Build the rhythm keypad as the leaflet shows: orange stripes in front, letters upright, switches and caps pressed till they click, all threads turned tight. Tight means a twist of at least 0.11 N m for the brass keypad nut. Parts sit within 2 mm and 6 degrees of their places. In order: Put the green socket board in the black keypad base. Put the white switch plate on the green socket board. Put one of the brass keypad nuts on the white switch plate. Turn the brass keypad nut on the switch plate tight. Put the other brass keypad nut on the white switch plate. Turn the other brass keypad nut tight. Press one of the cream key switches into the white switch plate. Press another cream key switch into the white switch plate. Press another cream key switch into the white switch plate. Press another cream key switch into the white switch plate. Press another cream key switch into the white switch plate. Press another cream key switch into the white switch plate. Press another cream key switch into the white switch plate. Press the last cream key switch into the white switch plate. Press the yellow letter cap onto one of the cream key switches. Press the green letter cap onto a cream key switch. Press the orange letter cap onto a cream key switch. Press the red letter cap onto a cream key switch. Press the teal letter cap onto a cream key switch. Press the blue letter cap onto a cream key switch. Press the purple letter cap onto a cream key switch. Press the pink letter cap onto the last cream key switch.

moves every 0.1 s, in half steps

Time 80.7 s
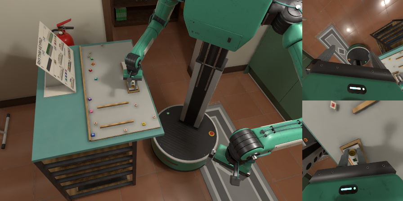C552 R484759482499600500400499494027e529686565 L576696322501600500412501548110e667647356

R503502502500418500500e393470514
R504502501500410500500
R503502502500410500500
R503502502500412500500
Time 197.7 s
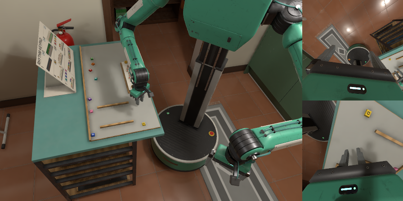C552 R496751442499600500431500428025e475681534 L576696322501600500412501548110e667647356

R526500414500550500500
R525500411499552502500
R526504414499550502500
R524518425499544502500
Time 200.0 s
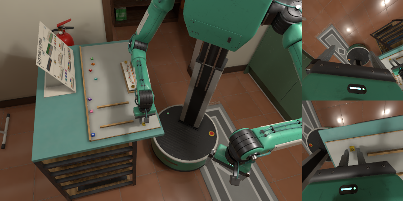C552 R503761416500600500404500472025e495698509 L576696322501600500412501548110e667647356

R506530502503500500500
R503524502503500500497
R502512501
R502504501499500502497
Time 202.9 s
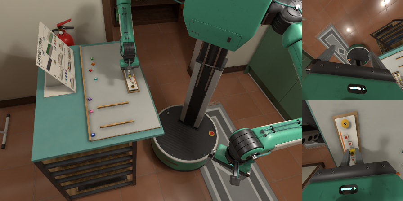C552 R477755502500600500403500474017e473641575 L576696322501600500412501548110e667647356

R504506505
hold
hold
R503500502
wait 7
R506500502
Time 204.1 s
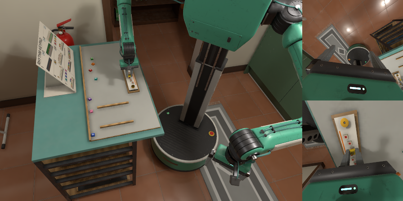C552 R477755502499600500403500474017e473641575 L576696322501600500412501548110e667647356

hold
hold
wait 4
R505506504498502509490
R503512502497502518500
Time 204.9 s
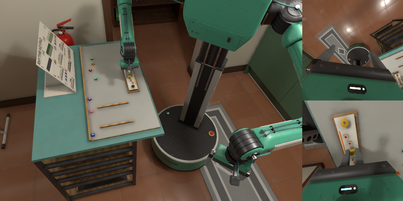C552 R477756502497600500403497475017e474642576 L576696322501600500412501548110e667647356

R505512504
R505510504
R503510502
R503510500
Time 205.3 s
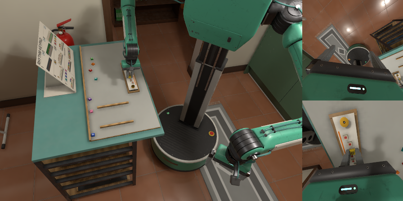C552 R477758502492600499404492475017e478645578 L576695322501600500412501548110e667647356

R503508500
R503508502
R505512504
R505516504
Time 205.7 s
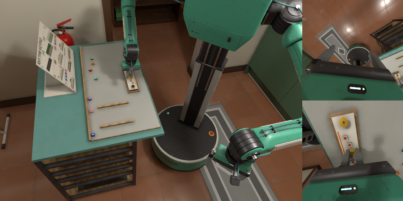C552 R477759502492600499404492475017e478646577 L576695322501600500412501548110e667647356

R506514502500500500500
hold
R506510502
R506504502
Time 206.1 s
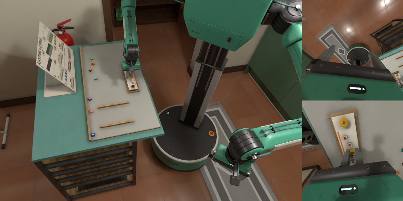C552 R477759502491600499404491475017e479646577 L576696322501600500412501548110e667647356

R506502502
R506498502
hold
hold
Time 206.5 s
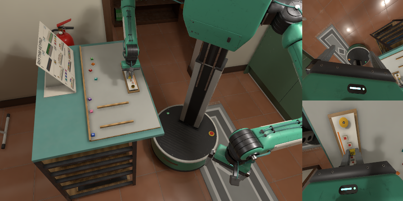C552 R477759502492600499404492475017e478646577 L576695322501600500412501548110e667647356

R506500502500500500511
hold
hold
R502500501
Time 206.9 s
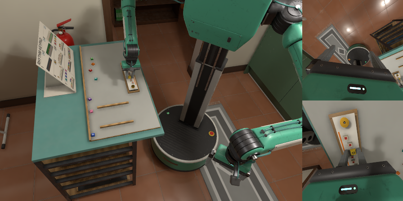C552 R477759502492600498404492475028e479646578 L576695322501600500412501548110e667647356

R499486504500502500500
R493470510500506500500
R472468527500520500500
R447474543498536499497
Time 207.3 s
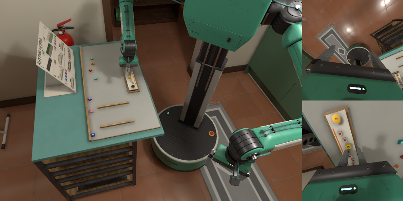C552 R473753505492600499402492482028e476639579 L576696322501600500412501548110e667647356

R433486552497546498500e487456507
R425496559497550498500e495470506
R424500557497550498500e512494511
R422502556497550498500e541530519
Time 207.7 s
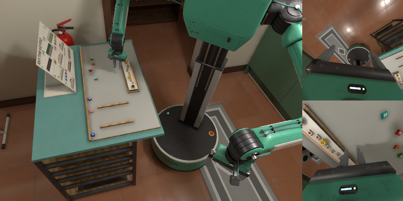C552 R454751518494600499403494524025e479631584 L576696322501600500412501548110e667647356

R422502556498550499500e561560519
R422500556498550499500e561578506
R425502556500550497500e556592490
R425502556500550497500e529584475
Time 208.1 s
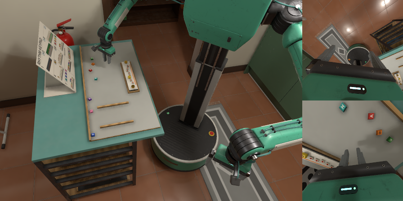C552 R436751532496600499420498560025e497644589 L576695322501600500412501548110e667647356

R423502555500550497500
R422502556500552497500
R421502558500550500500
R424504557500550500500
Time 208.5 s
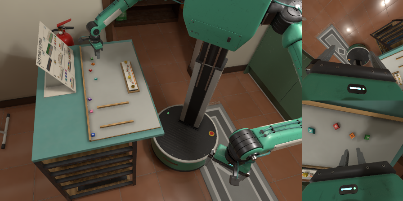C552 R418751544498600499449500586025e497651586 L576696322501600500412501548110e667647356

R431512551501546498500
R444524543501538498500
R467534527502522501500
R489534512502508501500
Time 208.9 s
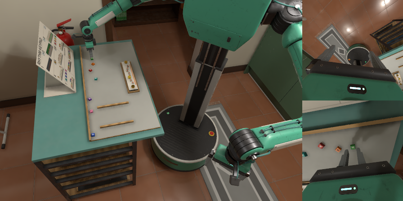C552 R407757552499600500472500596025e490657579 L576696322501600500412501548110e667647356

R500520503
hold
R506500499500500500500
hold
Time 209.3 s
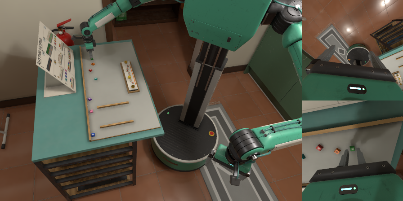C552 R407759552500600500472500596025e490658577 L576695322501600500412501548110e667647356

hold
hold
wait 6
R507516500
R509528502
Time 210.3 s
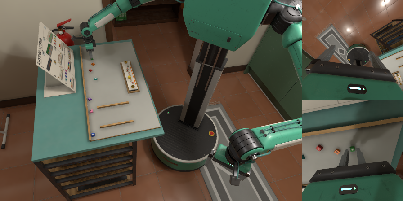C552 R407760552500600500472500596025e489659577 L576695322501600500412501548110e667647356

R509530502
R506524499500502500497
R506514499
hold
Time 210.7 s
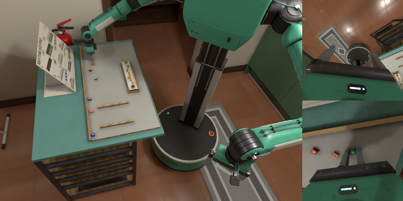C552 R407766552500600500473500596022e489662574 L576696322501600500412501548110e667647356

R506500502500500500497
hold
R504500501500500500497
hold
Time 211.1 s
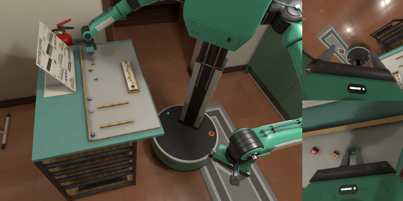C552 R407766552500600500473500596017e489662574 L576696322501600500412501548110e667647356

R504500501500500500497
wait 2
R506498499
R506484499
R508464499500498500500
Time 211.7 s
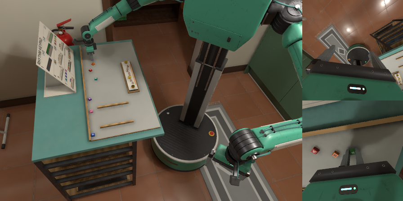C552 R407764552500600500473500596017e489661575 L576696322501600500412501548110e667647356

R522440491500490500500
R539428482499480502500
R564452466500464500500
R584482453500452500500
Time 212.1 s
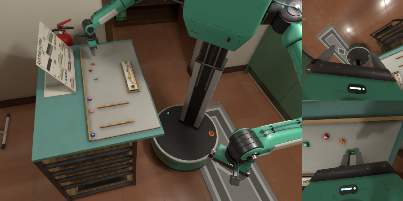C552 R415751548499600501457499590017e494653584 L576695322501600500412501548110e667647356

R587498448500448500500
R588502447498448499500
R590502448498448499500
R592502449498446499500e506514495
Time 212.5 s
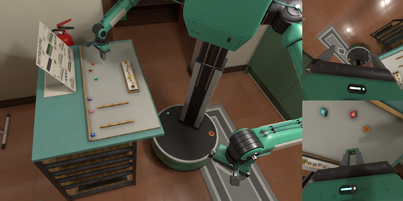C552 R431751537499600500428499570017e500648589 L576696322501600500412501548110e667647356

R589502450500446500500e506520492
R589500450500448500500
R589500450500448500500
R586502450498448499500
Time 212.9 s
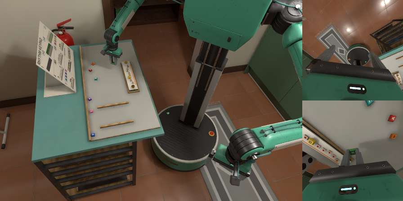C552 R452751524498600501405498530017e504648591 L576696322501600500412501548110e667647356

R586502450498448499500
R588500451500448500500
R585504454501450498500
R576510457501454498500
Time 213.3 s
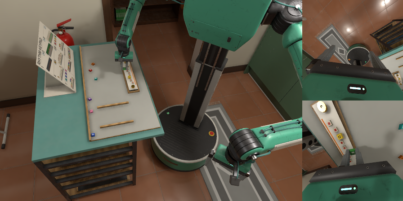C552 R470751513499600501400499490017e500647589 L576696322501600500412501548110e667647356

R553518470500470500500
R529522485500484500500
R514516495
R506506499498498499500
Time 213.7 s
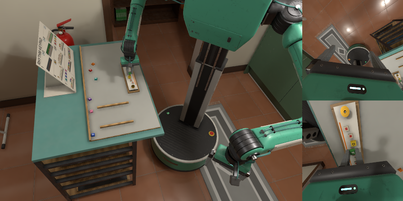C552 R477755508499600501403499475017e498650587 L576696322501600500412501548110e667647356

R504502501
hold
hold
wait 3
R502506504500500507491
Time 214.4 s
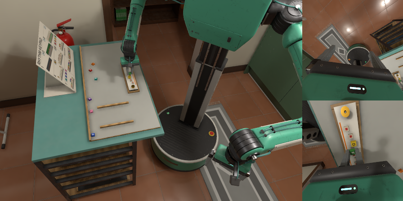C552 R477755508499600500403499475017e498650587 L576696322501600500412501548110e667647356

R502512504497500513500
R505514504
R503512502499500504500
R502510501
